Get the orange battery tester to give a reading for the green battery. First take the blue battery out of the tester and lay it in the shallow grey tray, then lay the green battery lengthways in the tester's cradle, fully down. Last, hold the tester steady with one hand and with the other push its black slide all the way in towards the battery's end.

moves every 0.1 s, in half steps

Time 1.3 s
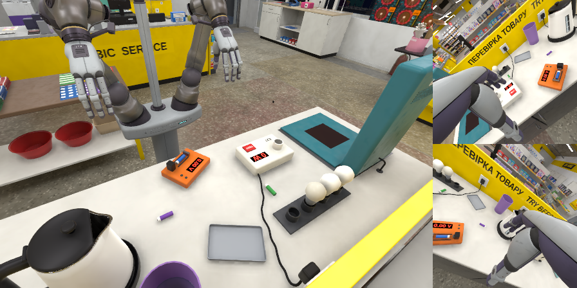C540 R424572381500600499542499409106t516488636i528615637m505616638r482616634 L509573445500600499459501591106t517512636i528385637m506384638r482384634

hold
Rm500498500
Rm500480500r501490502
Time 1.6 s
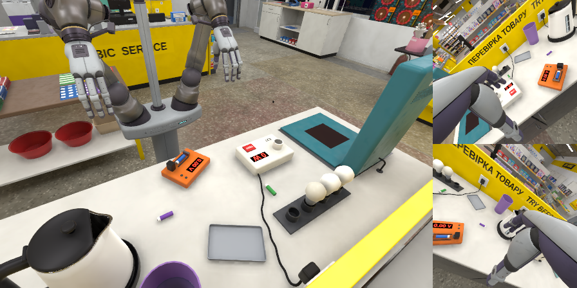C540 R424572381500600499542499409106t516488636i528615637m506615638r482616634 L509573445500600499459501591106t517512636i528385637m505384638r482384634

Rm500458495r504459498
Rm500436476r506431479
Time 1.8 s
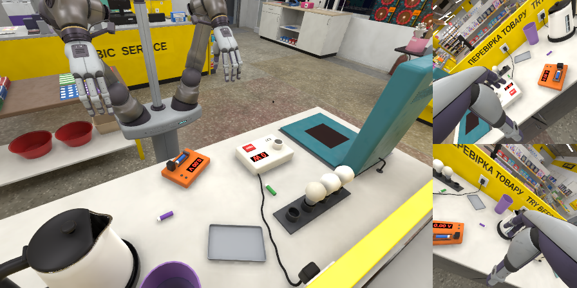C540 R424572381500600499542499409096t516488636i528615637m505586636r485591635 L509573445500600499459501591106t517512636i528385637m505384638r482384634

Rm500440461r505430459
Rr503457464
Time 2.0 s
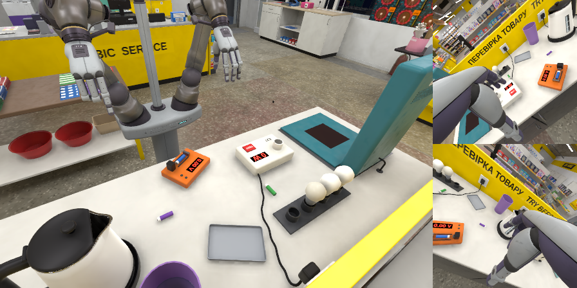C540 R424572381500600499542499409075t516488636i528615637m505544611r489541609 L509573445500600499459501591106t517512636i528385637m506384638r482384634

Rr501482473
Rr500495488
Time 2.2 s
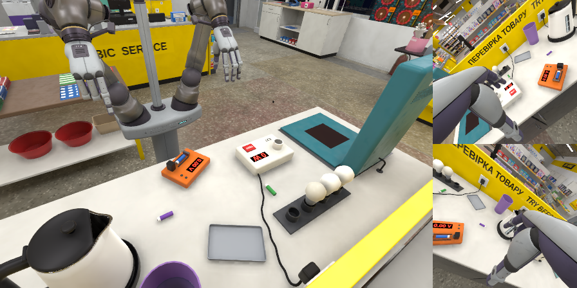C540 R424572381500600499542499409072t517488636i528615637m505537600r489533594 L509573445500600499459501591106t517512636i528385637m506384638r482384634

Ri500499500r500497492
R509510503497498503500t500506501i499494501m500500499
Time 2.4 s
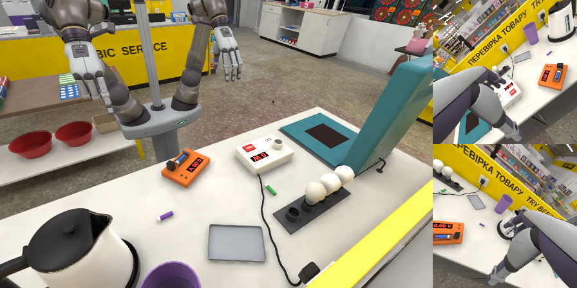C540 R424572381500600499542499409071t517488636i528614637m505536599r489531590 L509573445500600499459501591106t517512636i528385637m506384638r482384634

R523528505493494504500t500511501i499488501
R538548509489490509500t500512501i499486501
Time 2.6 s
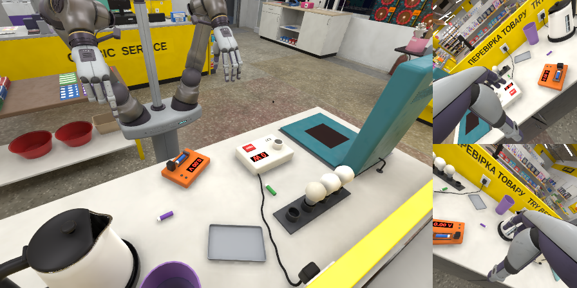C540 R427576381498600496545497410059t517496637i528606639m506537598r489531589 L509573445500600499459501591106t517512636i528385637m505384638r482384634

R550562512485486513500t500512500i499488500
R557574513480484514500t500510499i499490497
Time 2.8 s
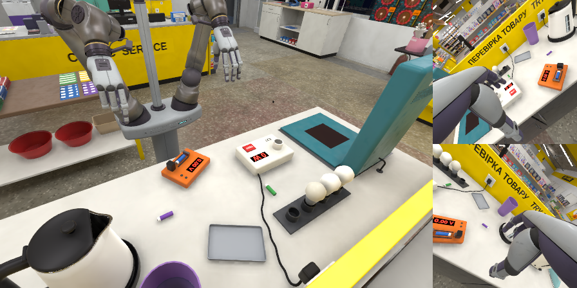C540 R433583382492599489550495413048t517503637i527598638m505537598r489531589 L509573445500600499459501591106t517512636i528385637m506384638r482384634

R561578515480484514500t500510493i499490490
R563580516480482514500t500511485i499488481
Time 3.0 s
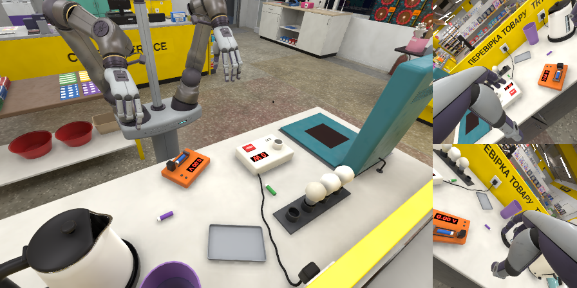C540 R440591384487597482555492417038t517510634i526591633m506537598r489531589 L509573445500600499459501591106t517512636i528385637m505384638r482384634

R562580513480482514500t500513481i499488479
R561582515480482514500t500511485i499489485
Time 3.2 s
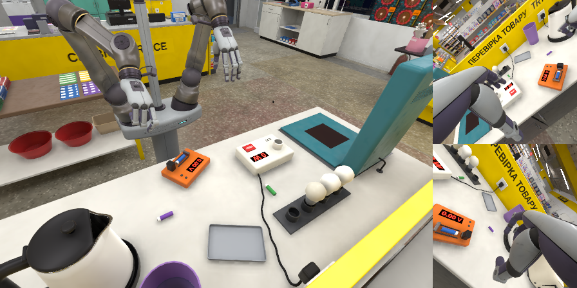C540 R446600385483595473561489422025t517518621i526583618m506537598r489531589 L509573445500600499459501591106t517512636i528385637m506384638r482384634

R563582516480482514500t500511490i499490493
R563580516480482514500t500509494i499491498
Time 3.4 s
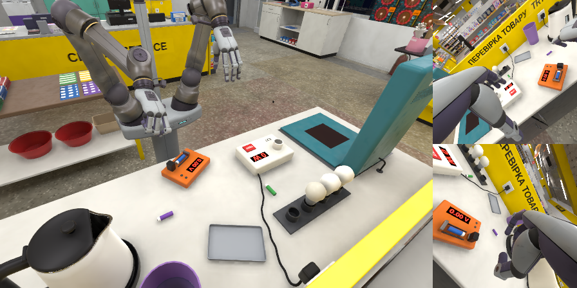C540 R453609386479592466567488427016t517524615i525577615m506537598r489531589 L509573445500600499459501591106t517512636i528385637m506384638r482384634

R564582514480482514500t500511496i499489499
R558576512482484513500t500504498i500495499
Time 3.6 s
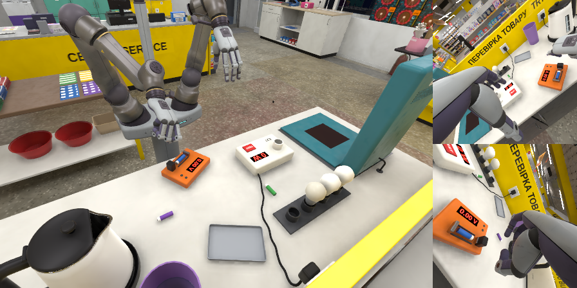C540 R460618388477588458572487432007t517530613i525571614m506537598r489531589 L509573445500600499459501591106t517512636i528385637m505384638r482384634

R551568510485484510500t500504500i500495500
R537554508487488507500
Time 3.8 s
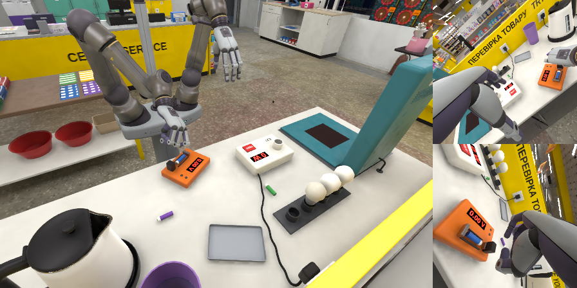C540 R465625388476584452576486437005t517531613i525569614m505537598r489531589 L509573445500600499459501591106t517512636i528385637m505384638r482384634

R520540502t500502500
R508522500499498501500
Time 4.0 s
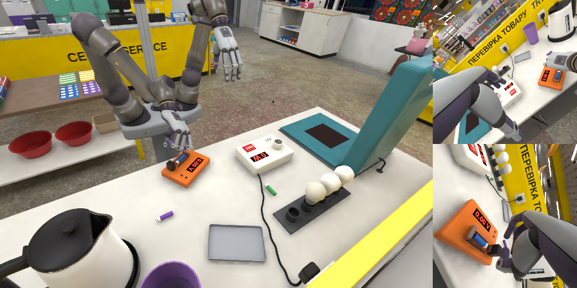C540 R466628388475583450577486438003t517533613i525568614m506537598r489531589 L509573445500600499459501591106t517512636i528385637m505384638r482384634

Rt500501499i500497498m500499499r500499498
Rt500501500i500500499m500500501r500500499
Rt500501499i500498499m500500499r500500499
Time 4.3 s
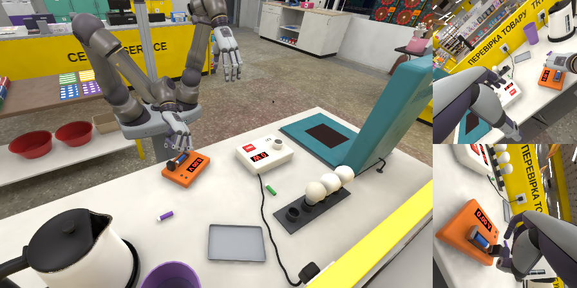C540 R466629388475583450578486438001t517534613i525567613m506536598r489530588 L509573445500600499459501591106t517512636i528385637m505384638r482384634

Rt500501500i500502501m500500501r500500501
R503514503r500500501
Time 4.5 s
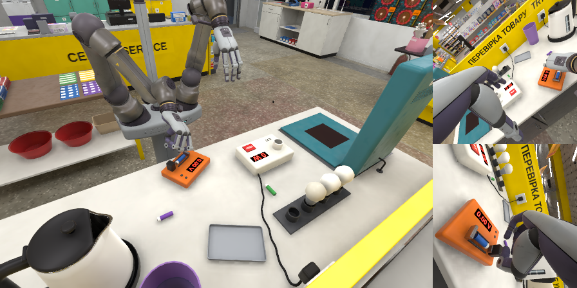C540 R466629388475583450577486438001t517534612i525567614m505536598r489530588 L509573445500600499459501591106t517512636i528385637m506384638r482384634

R510536507499500499500
R510548510
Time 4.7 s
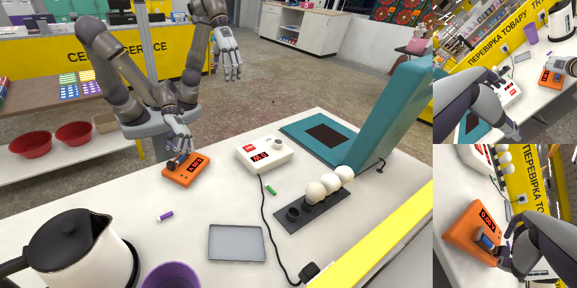C540 R468633389476583450577485438001t517535612i525568614m506536599r489530588 L509573445500600499459501591106t517512636i528385637m506384638r482384634

R506548508500498500500
R502542507
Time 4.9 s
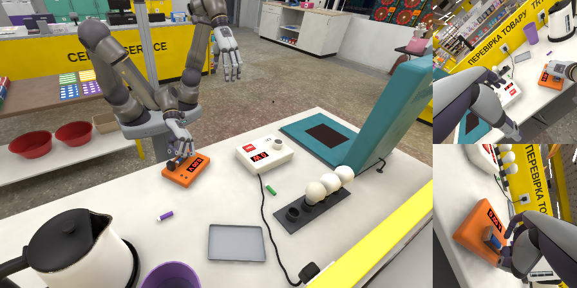C540 R468638390476583450578486439001t517535613i525568614m506536599r489530588 L509573445500600499459501591106t517512636i528385637m505384638r482384634

R497532506
R496518504
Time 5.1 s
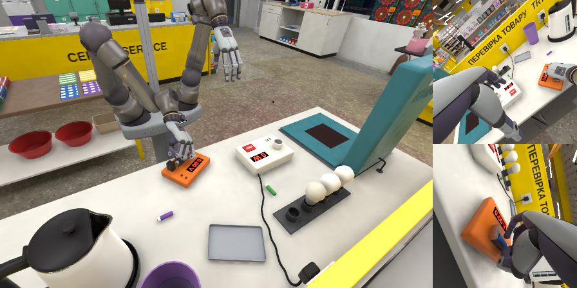C540 R468641391476583449578486439001t517535613i525568614m506536599r489530588 L509573445500600499459501591106t517512636i528385637m505384638r482384634

hold
hold
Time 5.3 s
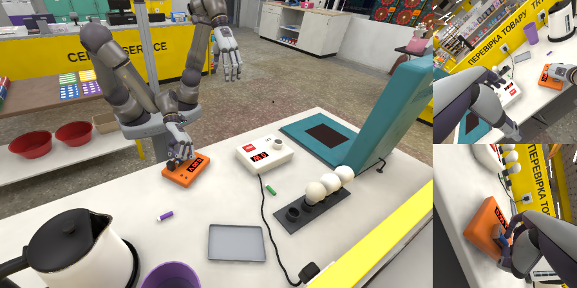C540 R468642391476583450578486439001t517535613i525568614m506536599r489530588 L509573445500600499459501591106t517512636i528385637m505384638r482384634

hold
hold
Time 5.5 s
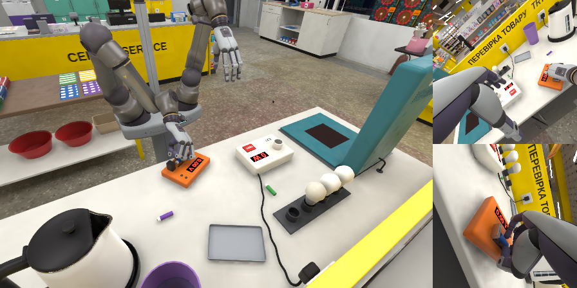C540 R468642391476583450578486439001t517535613i525568614m505536599r489530588 L509573445500600499459501591106t517512636i528385637m506384638r482384634

hold
R500502500
R500504500
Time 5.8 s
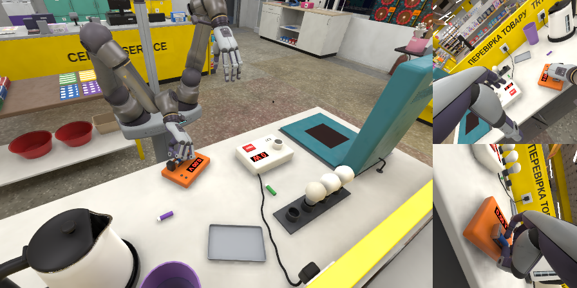C540 R468642391476583450578485439001t517535613i525568614m506536599r489530588 L509573445500600499459501591106t517512636i528385637m505384638r482384634

hold
hold
R500502500500500500500t500502500i500498501
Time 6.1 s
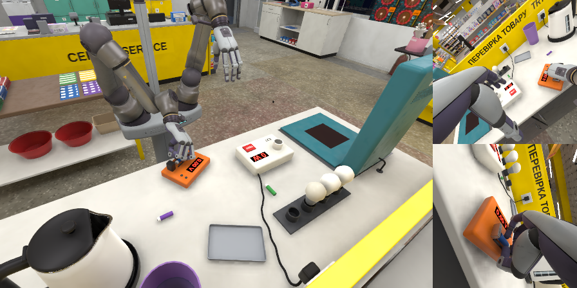C540 R468642391476583450578485439001t517535613i525568613m505536599r489530588 L509573445500600499459501591106t517512636i528385637m505384638r482384634

R500500500t500505501i500496501
Rt500504500i500496500
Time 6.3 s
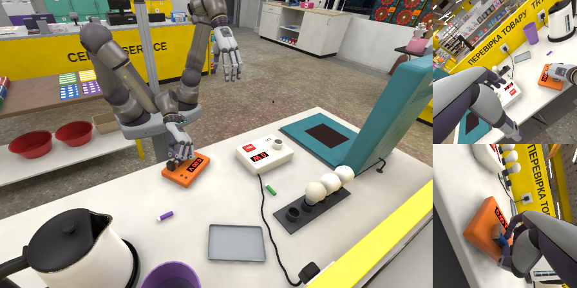C540 R468642391476583450578485439000t517537613i524565614m506536599r489530588 L509573445500600499459501591106t517512636i528385637m506384638r482384634

Rt500503500i500495500
Rt500498500i500499500
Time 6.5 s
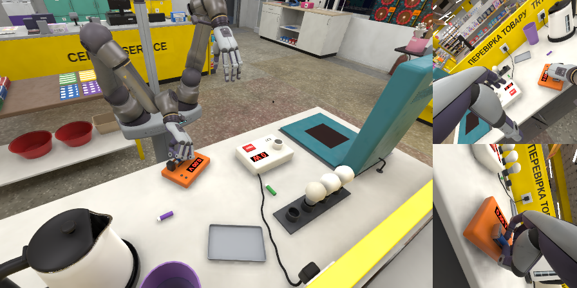C540 R468642391476583450578485439000t517538613i524563614m506536599r489530588 L509573445500600499459501591106t517512636i528385637m505384638r482384634

Rt501500499i500498499m500499497r500500498
Rt501501498i500498498m500498495r500498495
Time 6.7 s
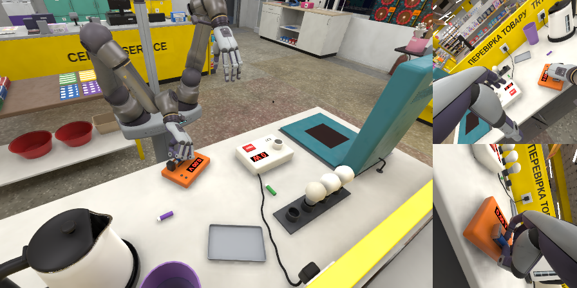C540 R468642391476583450578485439000t517537613i524563614m506536598r489530587 L509573445500600499459501591106t517512636i528385637m505384638r482384634

Ri500498499m500498495
Rt500502499m500498495r500499495
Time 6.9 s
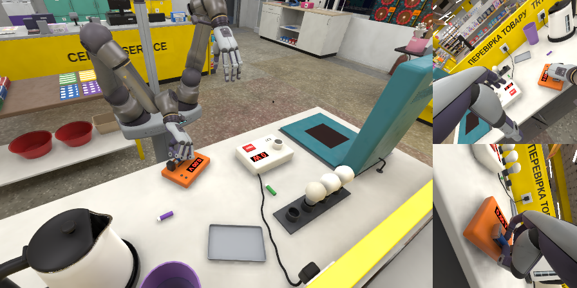C540 R468642391476583450578485439000t518537612i524563614m506534594r489529584 L509573445500600499459501591106t517512636i528385637m505384638r482384634

R500496500m500498495r500499496
R500494500m500499496r500500496
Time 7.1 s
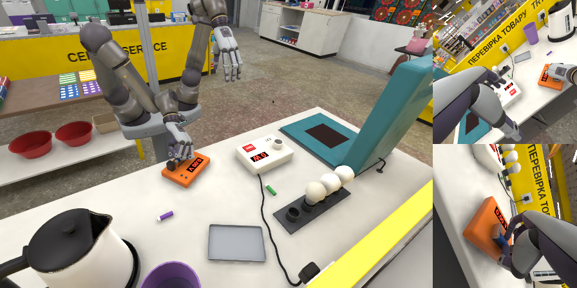C540 R468641391476583450578485439000t518538613i524563614m506533591r489529581 L509573445500600499459501591106t517512636i528385637m506384638r482384634

R500486500m500500497r500500496
R500476500
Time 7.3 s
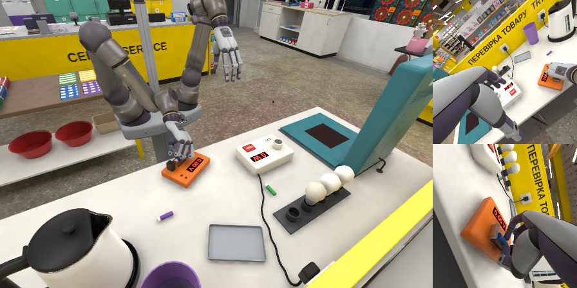C540 R468640391476583449578485439000t518538613i524563614m506533590r489529579 L509573445500600499459501591106t517512636i528385637m505384638r482384634

R501456499
R505442489
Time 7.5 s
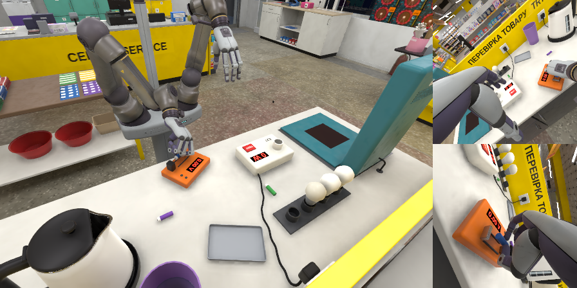C540 R468634390476583449578485439000t518538613i524563614m505533589r489529578 L509573445500600499459501591106t517512636i528385637m505384638r482384634

R521452459496496501500
R538476426493494502500
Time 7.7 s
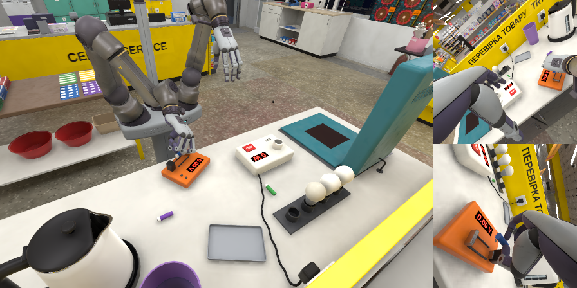C540 R471630385477582448579485441000t518538613i524563614m505533589r489529578 L509573445500600499459501591106t517512636i528385637m506384638r482384634

R547498409492494503500
R548506404492494503500
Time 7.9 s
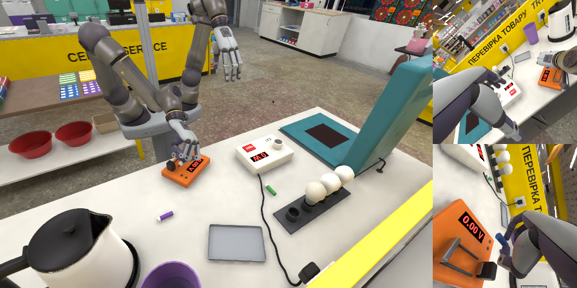C540 R476630374476580445580484443000t518538613i524563614m506533589r489529578 L509573445500600499459501591106t517512636i528385637m506384638r482384634

R549512400492492503500m500500499
R548514404490492502500m500500498r500500499
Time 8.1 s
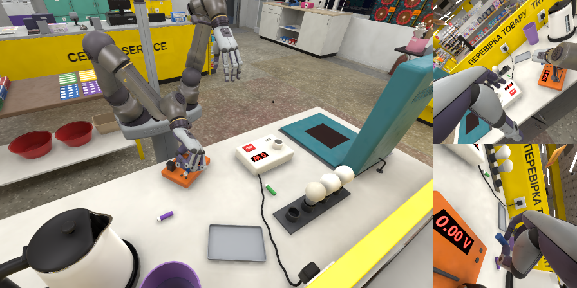C540 R481631364477578442582484445000t518538613i524563614m505533589r489529578 L509573445500600499459501591106t517512636i528385637m505384638r482384634

R549514403490492502500t500502499i500497499m500499497r500500498
R548512404490492502500t500503498m500499496r500500496
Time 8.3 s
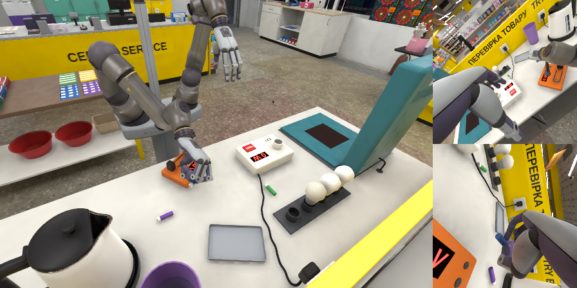C540 R486632353477576439584483448000t518538613i524563614m506533587r489529577 L509573445500600499459501591106t517512636i528385637m505384638r482384634

R548514404490492502500m500499496
R548514404490492502500i500497499r500500497
